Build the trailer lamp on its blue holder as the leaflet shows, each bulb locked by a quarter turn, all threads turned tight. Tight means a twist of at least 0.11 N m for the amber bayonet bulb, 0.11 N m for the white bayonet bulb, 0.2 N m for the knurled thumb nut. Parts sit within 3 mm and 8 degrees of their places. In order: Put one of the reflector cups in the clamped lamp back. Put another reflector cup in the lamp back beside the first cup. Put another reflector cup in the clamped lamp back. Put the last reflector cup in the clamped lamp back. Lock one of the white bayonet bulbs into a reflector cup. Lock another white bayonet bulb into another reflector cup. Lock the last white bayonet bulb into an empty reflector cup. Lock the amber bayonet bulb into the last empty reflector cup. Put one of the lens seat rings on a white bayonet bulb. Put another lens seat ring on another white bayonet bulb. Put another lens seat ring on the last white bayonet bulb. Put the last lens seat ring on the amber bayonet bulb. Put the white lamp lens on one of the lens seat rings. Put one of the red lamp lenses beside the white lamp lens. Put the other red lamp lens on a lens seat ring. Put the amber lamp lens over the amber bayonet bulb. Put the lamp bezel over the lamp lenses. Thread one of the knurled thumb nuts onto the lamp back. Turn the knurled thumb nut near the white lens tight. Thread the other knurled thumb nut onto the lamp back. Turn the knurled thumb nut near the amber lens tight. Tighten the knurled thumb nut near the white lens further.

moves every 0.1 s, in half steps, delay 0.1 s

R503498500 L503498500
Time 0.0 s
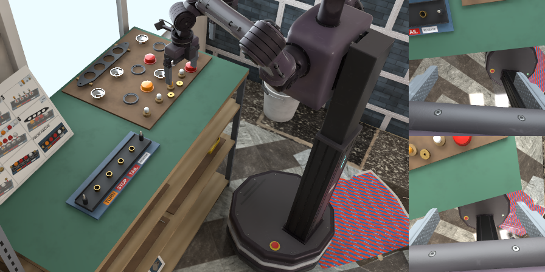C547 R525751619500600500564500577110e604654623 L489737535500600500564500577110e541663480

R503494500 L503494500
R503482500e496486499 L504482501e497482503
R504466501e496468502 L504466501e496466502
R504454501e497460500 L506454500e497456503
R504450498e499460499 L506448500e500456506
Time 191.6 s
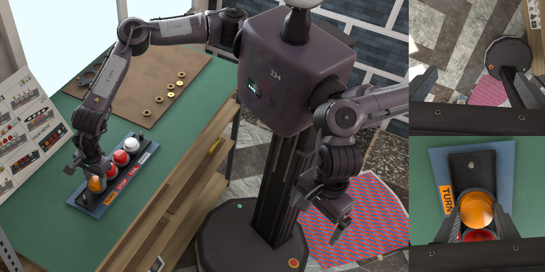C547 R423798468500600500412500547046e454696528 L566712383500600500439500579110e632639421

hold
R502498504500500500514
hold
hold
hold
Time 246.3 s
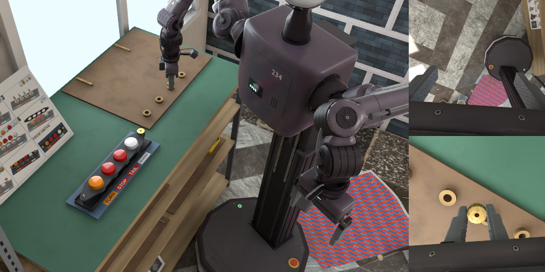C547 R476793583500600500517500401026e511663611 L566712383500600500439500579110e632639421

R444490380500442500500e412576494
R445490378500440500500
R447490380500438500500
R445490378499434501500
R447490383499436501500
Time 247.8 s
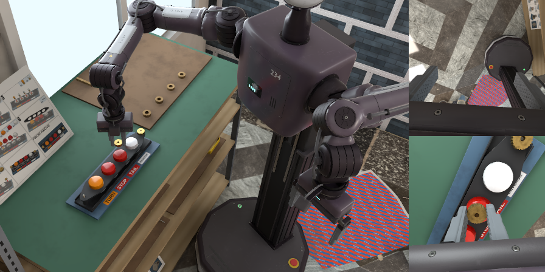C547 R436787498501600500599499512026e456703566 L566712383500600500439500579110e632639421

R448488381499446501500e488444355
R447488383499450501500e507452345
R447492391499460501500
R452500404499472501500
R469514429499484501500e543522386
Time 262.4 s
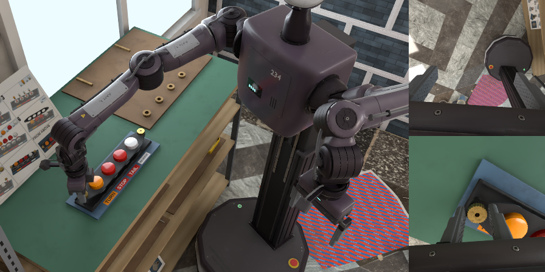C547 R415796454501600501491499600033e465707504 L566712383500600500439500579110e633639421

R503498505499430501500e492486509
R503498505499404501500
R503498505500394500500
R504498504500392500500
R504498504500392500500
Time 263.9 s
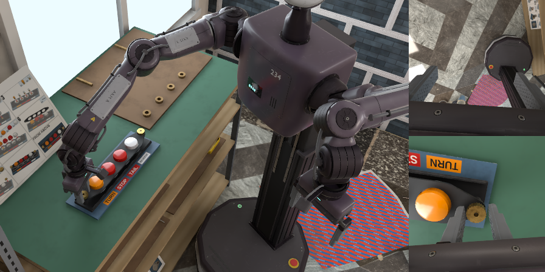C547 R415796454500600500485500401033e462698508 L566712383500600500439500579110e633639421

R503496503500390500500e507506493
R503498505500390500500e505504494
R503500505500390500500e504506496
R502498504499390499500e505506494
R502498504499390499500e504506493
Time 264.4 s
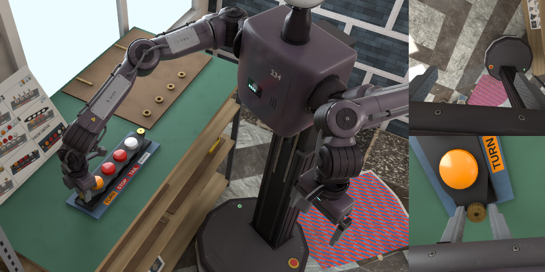C547 R415796454500600500579500439033e462698508 L566712383500600500439500579110e633639421

R502498504500390500500e507506493
R503500505500390500500e504506490
R502498504500390500500e507504493
R502498504500412500487
R503498503500456500500
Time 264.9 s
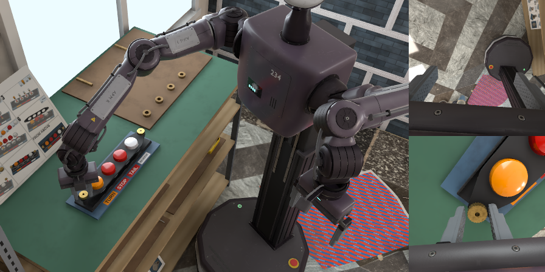C547 R415796454500600500596500529033e462698507 L566712383500600500439500579110e633639421

hold
R503500505
hold
hold
R502500504500520500500
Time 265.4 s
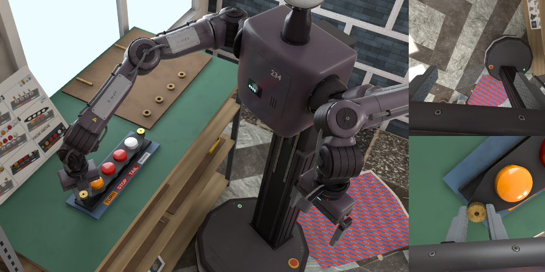C547 R415796454500600500588500547025e462697507 L566712383500600500439500579110e633639421

R502500504500566500500
R502500504500598500500
R502500504499608501500
R502500504499610501500
R502500504500610500500
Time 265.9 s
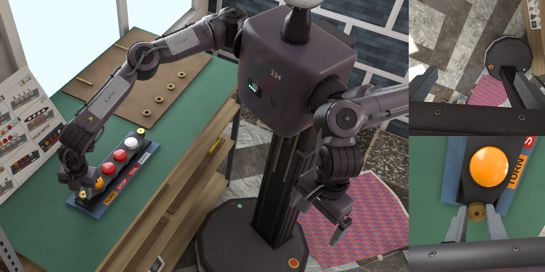C547 R415796454500600500597500474025e462701507 L566712383500600500439500579110e633639421

R502500504500610500500
R502500504499610501500
R502500504499610501500
R503500505499610501500e504508493
R503500503500610500500e507498493
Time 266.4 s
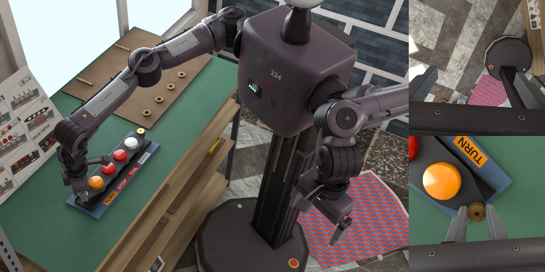C547 R415796454500600501534501406025e464706506 L566712383500600500439500579110e633639421

R503500503499610499500
R503500503499610501500
R503500503499610501500e504502493
R503500503500610500500e508496488
R503500503500610500500
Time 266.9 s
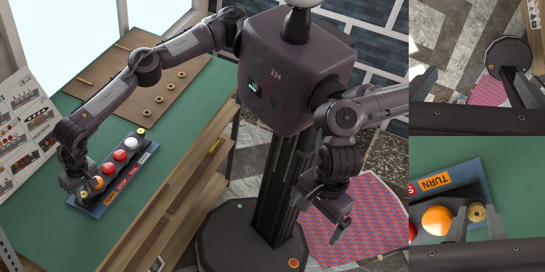C547 R415796454500600500427500432025e464706506 L566712383500600500439500579110e632639421

R503500503499610501500e503506494
R503500503499610501500e501500496
R501500501499610501500
R501500501499610501500e504504493
R501500501499610501500
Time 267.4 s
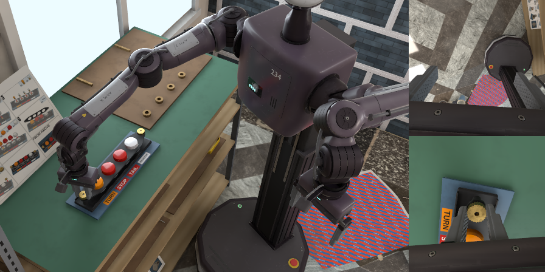C547 R415796455500600501405500531025e464706506 L566712383500600500439500579110e633639421

R501500501499610501500e501500496
R501500501499610501500
R500500503499608501500e503504494
R500500503499588501510
R500500503499544501508
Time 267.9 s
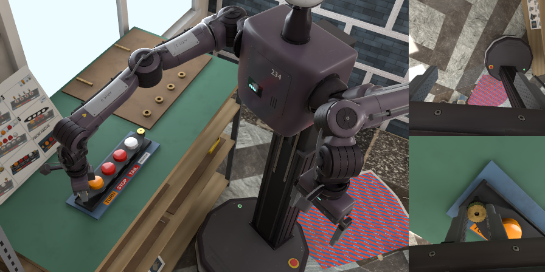C547 R416796454500600501478500598025e464706506 L566712383500600500439500579110e633639421

R500500503500512500500
hold
hold
hold
R505496507497478500500
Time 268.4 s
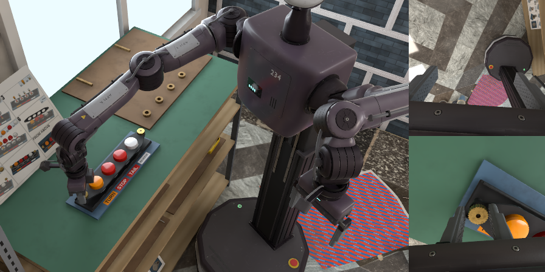C547 R415797454500600501490499599033e465707504 L566712383500600500439500579110e633639421

R505496507497434500500
R505496507500402500500
R504498504500392500500e501484496
R503498503500390500500
R503498505500390500500
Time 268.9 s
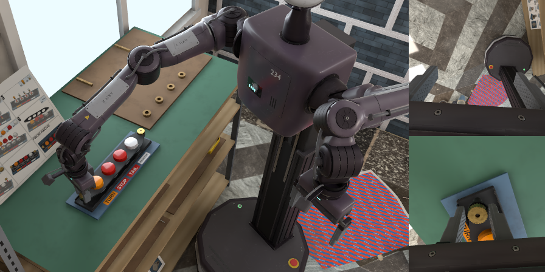C547 R415797454500600500424500565033e463704506 L566712383500600500439500579110e633639421

R504498504500390500500
R502498507499390501500
R503498505499390501500
R503498505500390500500e504496493
R502498504500390500500
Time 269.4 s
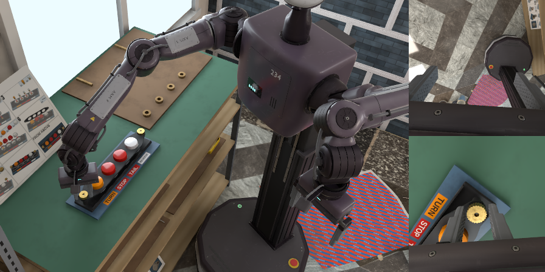C547 R415796454500600500407500464033e462699508 L566712383500600500439500579110e633639421

R503498503500392500500e505506491
R502498504500390500500
R503500505500390500500e502508491
R502498504500390500500e507510493
R502500504500390500500e505510488
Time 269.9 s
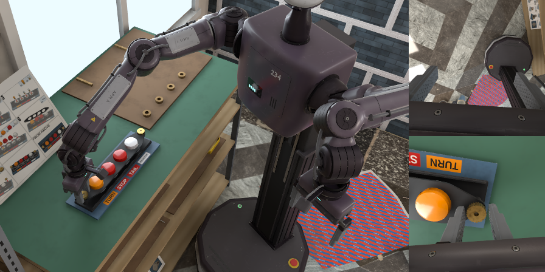C547 R415796454500600500485500401033e462698508 L566712383500600500439500579110e633639421

R501496501500390500500e507506493
R503498505500390500500e503504494 Le494498495
R503498505499390499500e504504496
R502498504499390499500e507504493
R502500504500390500500e507508493
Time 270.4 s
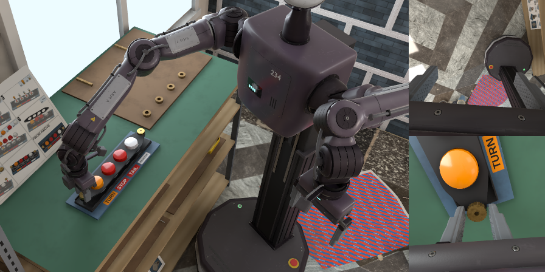C547 R415796454500600500579500439033e462698507 L566712383500600500439500579110e633639421

R502498504499392501500e501506493
R503498505500390500500
R502498504500390500500e505504491
R503500503500412500500e504516490
R503498505500456500500
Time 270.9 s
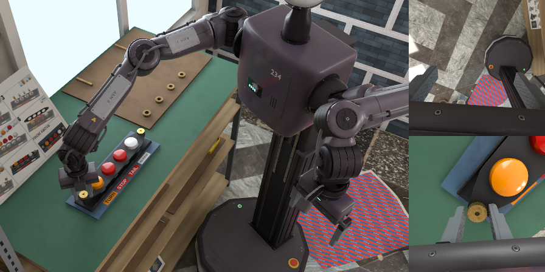C547 R415796454500600500593500537033e462698507 L566712383500600500439500579110e633639421

hold
hold
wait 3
R503500505
R502498507
hold
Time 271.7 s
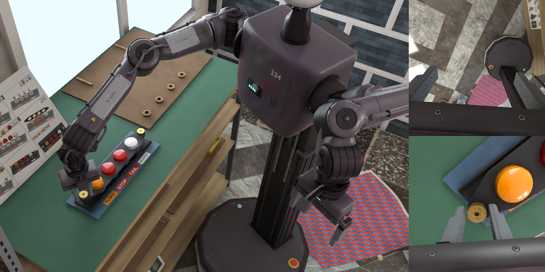C547 R415796454500600500588500547033e462698508 L566712383500600500439500579110e633639421

hold
hold
R503500503499500499487
hold
R503498505
hold
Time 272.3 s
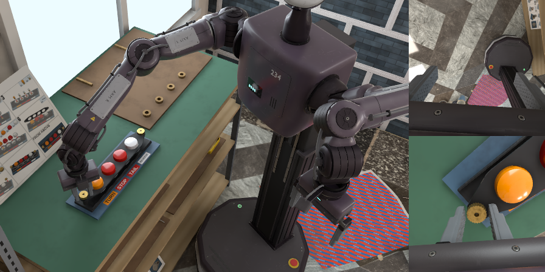C547 R415796454500600500588500547033e462698508 L566712383500600500439500579110e633639421

hold
hold
hold
hold
R503500505500520500500
R503500505500566500500
